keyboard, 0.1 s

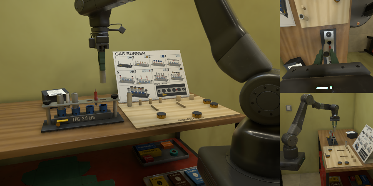R -154 103 858, 0 100 0, 30 0 -95, 23. Base. Camera 325, 0 24 97, 100 1 0

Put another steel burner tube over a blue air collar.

> a13 f1 s10 x23
